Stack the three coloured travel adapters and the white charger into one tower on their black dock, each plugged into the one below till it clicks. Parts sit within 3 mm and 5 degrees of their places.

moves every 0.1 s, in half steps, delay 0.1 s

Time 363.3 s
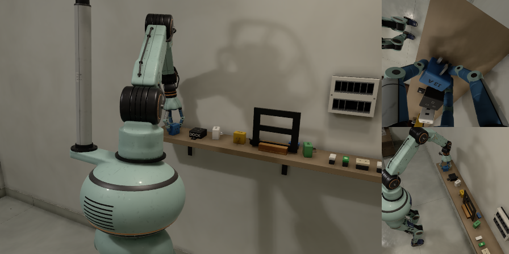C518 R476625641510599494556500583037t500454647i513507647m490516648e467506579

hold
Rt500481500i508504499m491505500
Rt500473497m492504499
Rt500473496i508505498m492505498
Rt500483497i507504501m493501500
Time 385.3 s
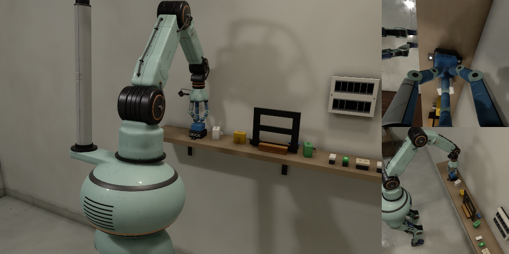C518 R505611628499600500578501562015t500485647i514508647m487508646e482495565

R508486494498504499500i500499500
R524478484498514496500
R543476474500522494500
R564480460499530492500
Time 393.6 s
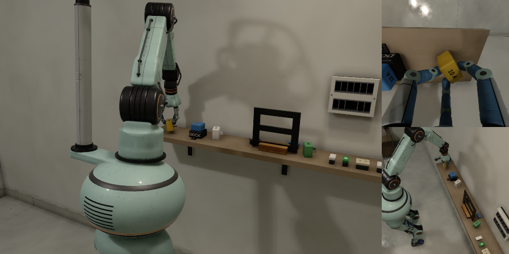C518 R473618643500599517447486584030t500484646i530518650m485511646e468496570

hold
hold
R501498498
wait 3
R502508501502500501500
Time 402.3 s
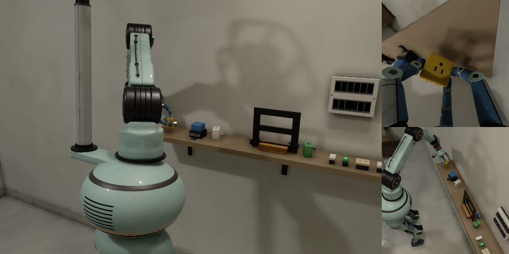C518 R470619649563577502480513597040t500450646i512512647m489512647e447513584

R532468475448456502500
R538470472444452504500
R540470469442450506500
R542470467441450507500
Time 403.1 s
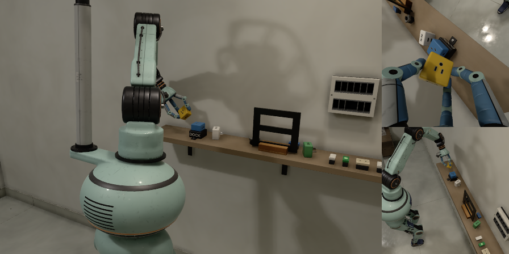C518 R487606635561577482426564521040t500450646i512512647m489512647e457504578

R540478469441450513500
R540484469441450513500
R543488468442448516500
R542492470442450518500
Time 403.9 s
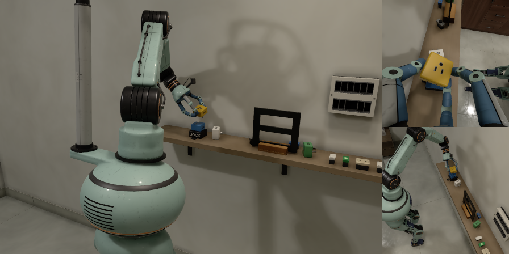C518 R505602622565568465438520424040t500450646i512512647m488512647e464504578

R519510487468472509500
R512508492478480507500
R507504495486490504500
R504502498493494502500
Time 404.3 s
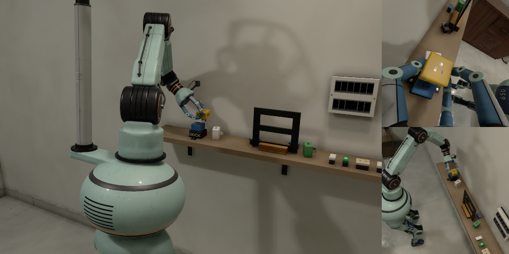C518 R508604620567565463451501413040t500450646i512512647m488512647e465505579

hold
R500500500
hold
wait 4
R492502506497502500500
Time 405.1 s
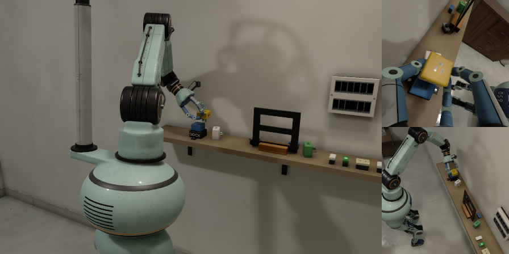C518 R508604620567564463452500412040t500450646i512512647m488512647e465505579

R484504513497504500500
R481506516497504500500
R480506514496504502500
R481504513
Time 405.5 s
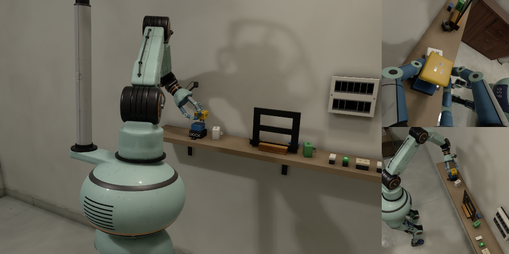C518 R505605622566564460449498414040t500450646i512512647m488512647e464508581

R484504513497502500500
R489504509
R492504506498502499500
R496504502
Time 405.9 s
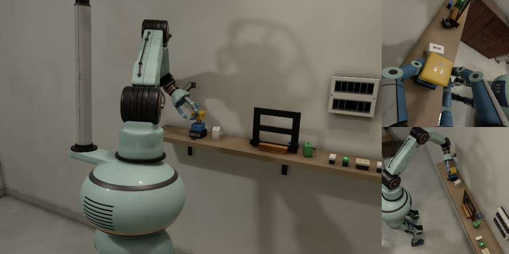C518 R502606625565563457448496415040t500450646i512512647m488512647e462512584

R500504500
hold
R500502500
hold
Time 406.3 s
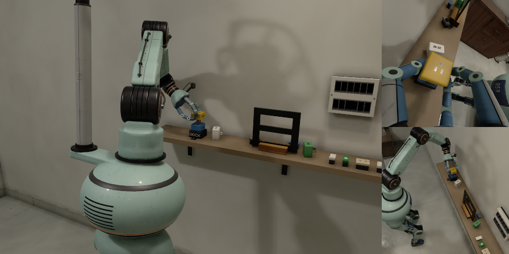C518 R502606625565563457448496415040t500450646i512512647m488512647e462512584

R500500500
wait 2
R500500500
R500502500
R500504500
R500504500
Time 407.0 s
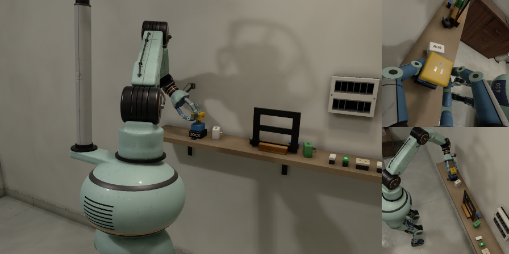C518 R502607625565563457448496415040t500450646i512512647m488512647e462512584

R500506500
R500506500
R500508500
R500508500
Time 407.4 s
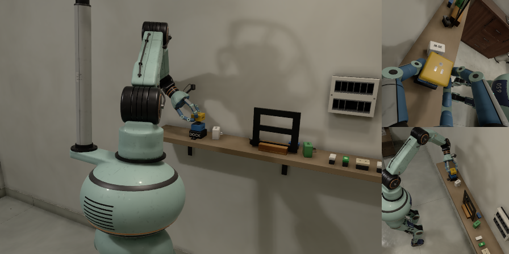C518 R502608625565563457448496415040t500450646i512512647m489512647e462513585

R500506500
R500504500
hold
hold
R500506500t500505501i499493500m499493500
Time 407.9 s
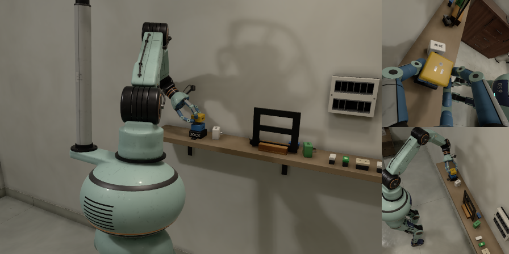C518 R502609625565563457448496415040t500450646i512512647m489512647e462514585

R500508500t500508501i498489500m499489500
R499510502t500512500i498484498m499485499
R500512503t500518499i496481496m498481498
R502512504t500524497i495480493m497480496
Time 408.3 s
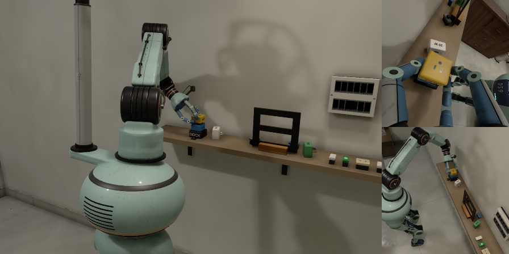C518 R501610625565563457448496415040t500447647i513510649m489510648e462514586

R502514504t500529494i494480490m497480494
R502516504
R502516504500500503500
R502518504t500509499i497498499m498497500
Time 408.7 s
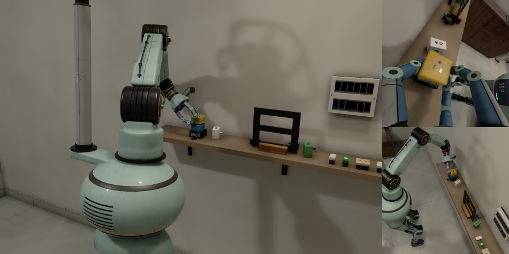C518 R501612625565563457447497415039t500447647i514508647m490509647e462516586

R502518504t500514498i496496498m496495500
R499520504t500519497i494494497m494492499
R500518503t500524497i492489496m491488500
Rt500527496i490485494m489484500
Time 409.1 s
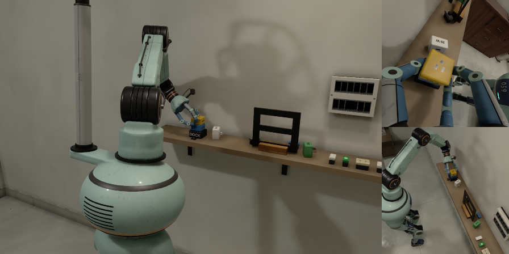C518 R501614625565563457447497415040t500449646i514512648m491511646e462517587

Rt500530496i489481492
hold
hold
R500506500t500505499i498494497m497493500
R502500501t500508499i497490496m495489501
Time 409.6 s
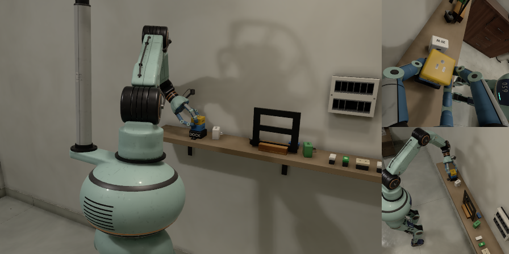C518 R501614625565563458448497415040t500449647i513511648m490512646e462516587

R502498501t500512498i496486494m493484500
R502496501t500517497i495482492m492482499
Rt500522496i494480491m493482498
Rt500527495i494478491m493482497
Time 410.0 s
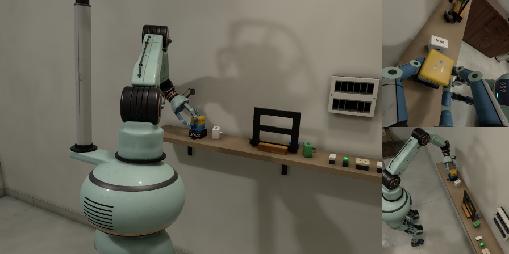C518 R501613625564563457448496415039t500447646i512509647m489509647e462516587

hold
R502498504
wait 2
Rt500482499i512507499m488507499
Rt500477497i510506498m490506498
Rt500472495i510506498m490506498
Rt500485498i512507498m488507498
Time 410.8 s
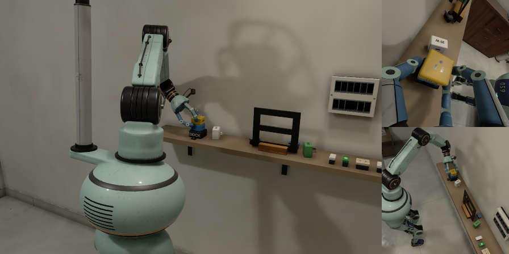C518 R501613625564563457448496415063t500430645i519514645m480514646e462516587

Rt500502502i505502501m496502501
Rt500509503i500499502m500499502
Rt500509502i497497502m503496502
Ri497497501
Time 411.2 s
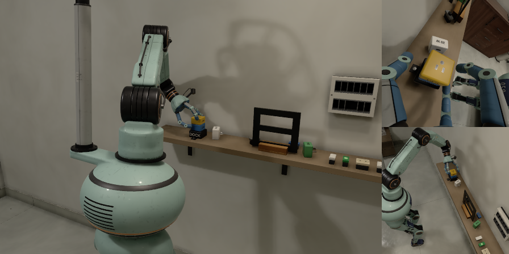C518 R502613625564563457447496415072t500428646i525516646m475516646e462516587

Rt500502501
hold
Ri500499500
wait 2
R495494503
R485484505
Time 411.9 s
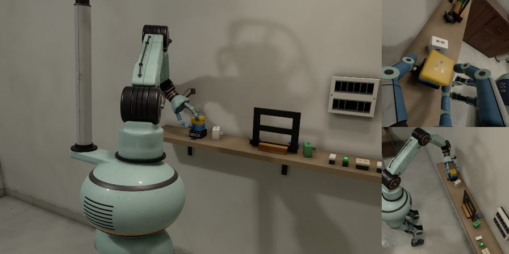C518 R501613625564563457447496415066t500431647i523514646m477514647e462516587

R478466504504506501500
R476448500510514501500
R490434484516524503500
R513428466519532506500
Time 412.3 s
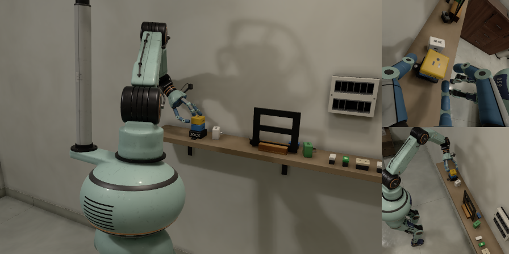C518 R497604625561566456442500419066t500431647i523514646m477514647e462509582

R543434450519536506500
R562446440516534506500
R576456436515534505500
R580464435513532503500
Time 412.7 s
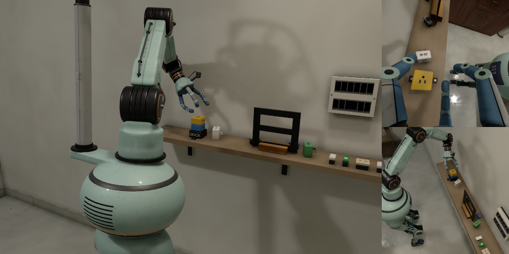C518 R505592616548574453425506434066t500431647i523514646m477514647e468499573

R582468436513528503500
R585470436511528502500
R587474435510528504500
R588478438510528504500
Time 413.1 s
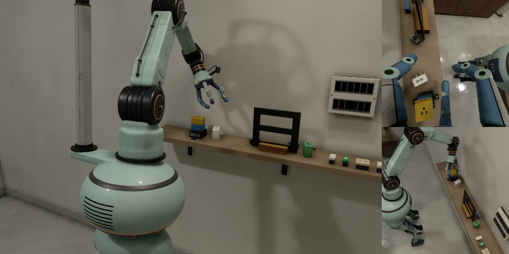C518 R525584600533581451410510457066t500431647i523514646m477514647e480490559

R590480438509528502500
R590482438509528502500
R590484438510526501500
R592486439510526501500
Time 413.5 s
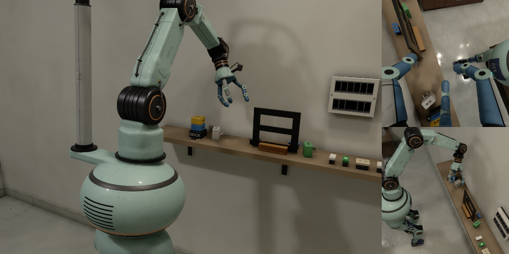C518 R542581588521585451404510475066t500431647i523514646m477514647e487488553

R592488439511526502500
R589492440511526502500
R590494438511528502500
R593496438511528502500
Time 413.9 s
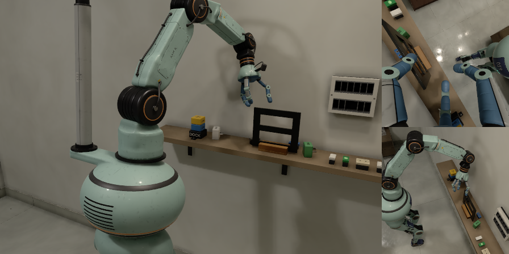C518 R564578573508590456400509499066t500431647i523514646m477514647e500491546

R592502439514526502500
R592506437514528502500
R589510437516528500500
R588518441517528502500
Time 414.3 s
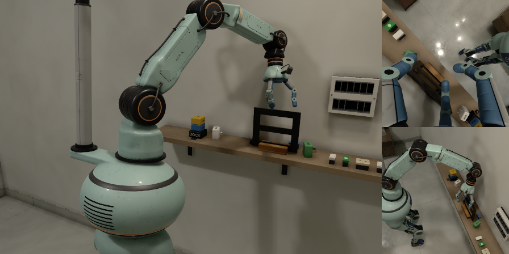C518 R584579559497594466403505522066t500431647i523514646m477514647e514498540

R590528445520530501500
R586540453523532501500
R577556469526532501500
R570570486526530501500
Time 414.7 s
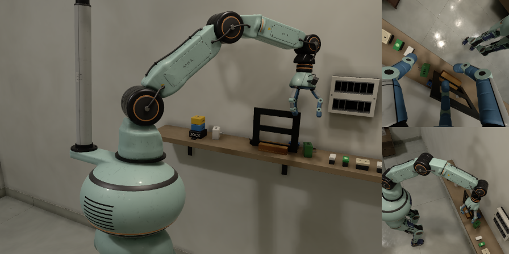C518 R603586549489598483410498544066t500431647i523514646m477514647e530512533

R557580507524528502500
R543582524524526502500
R528572532521520503500
R516558530517516502500
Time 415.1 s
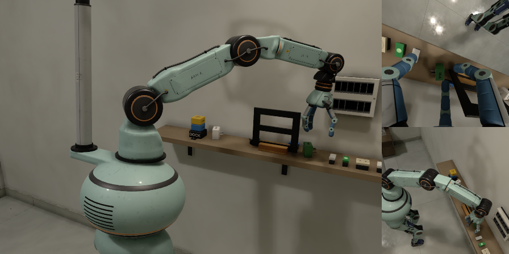C518 R614603552485599503421486560066t500431647i523514646m477514647e541529529

R509542523510512501500
R504520514504506501500
R502508507503502500500
hold
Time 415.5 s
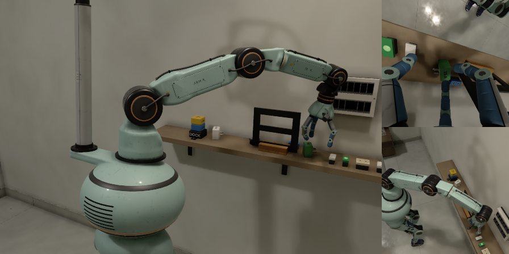C518 R616610556484598511426481565066t500431647i523514646m477514647e543534530

hold
Rt500511500i492495500m489506500
Rt500536500i489493501m479512502
Rt500530503i488493500m475514502
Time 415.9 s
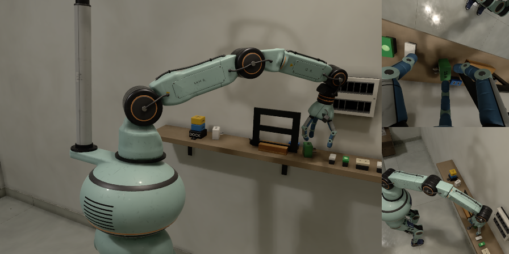C518 R616611556484598511426481565063t500438647i520511647m472517647e543534529

Rt500524502m475514500
Rt500522500m479512498
Rt500525497m484509498
Rt500518497
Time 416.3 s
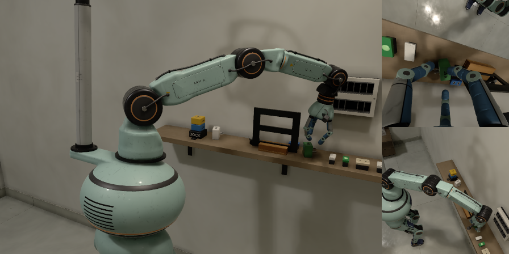C518 R616611556484598511426481565054t500470650i510506647m445532648e543534529

hold
hold
R497512500
R497522500
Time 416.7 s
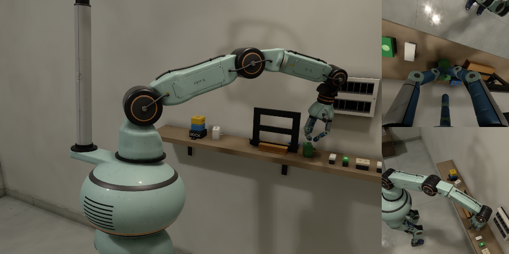C518 R616611556485598511426481565049t500488647i510506646m436537647e543534530

R497528500
R497530500
R496530502
R496530502
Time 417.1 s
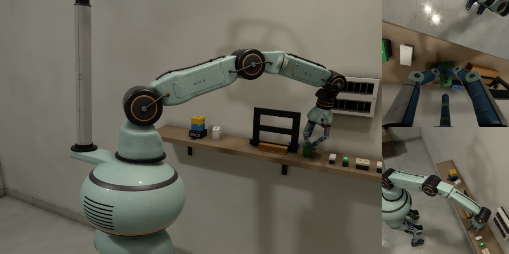C518 R615617556484598511426481565049t500488647i510506646m436537647e543535530

R496528502
R496526505
R496522505
R496520505
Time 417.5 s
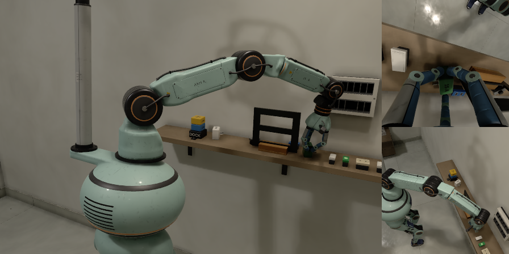C518 R614623557484598511426481565049t500488647i510506646m436537647e543537531

R499514504
R500508503
hold
hold
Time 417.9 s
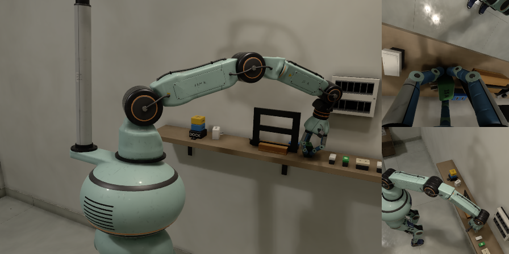C518 R614626558484598511426481565049t500488647i510506646m436537647e543538531

hold
Rm513493501
Rm515491502
Rm514492501
Rm511493499
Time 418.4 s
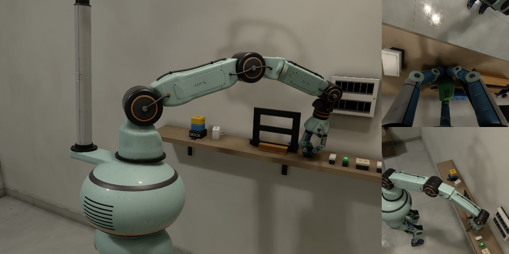C518 R614626558484598511426481565040t500488647i510505646m448530648e543538531

Ri500501500m512493498
Rm514492498
Rt500501500i499503500m518490498
Rt500502499i498504500m521488497
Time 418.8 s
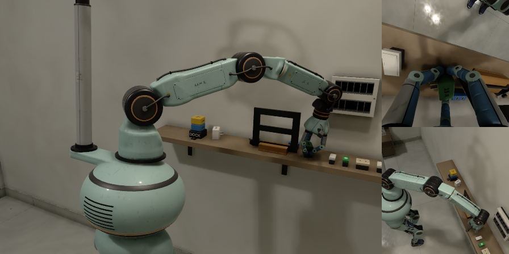C518 R614626558484598511426481565039t500487647i511505647m451529647e543538531

Rt500504499i496505500m523486497
Rt500505498i494506500
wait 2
R500496500
R500488497
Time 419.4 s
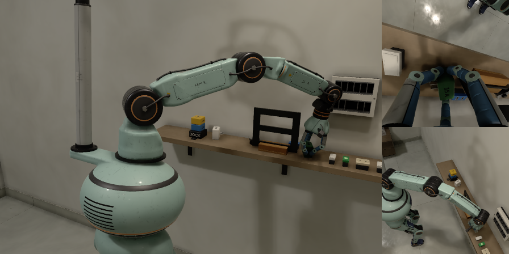C518 R614625558484598511426481565038t500487647i512505648m452529647e543537531

R497478485500504497500
R493470468500510497500
R481466452498516496500
R465468443497520495500
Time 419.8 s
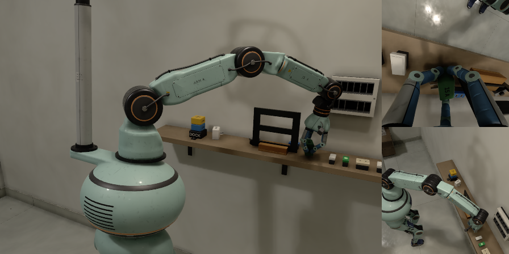C518 R613620553487598512429482568038t500487647i512505648m452529647e540527528

R438470449495522496500
R419476465495520496500
R407482488497516497500
R403486509497512500500
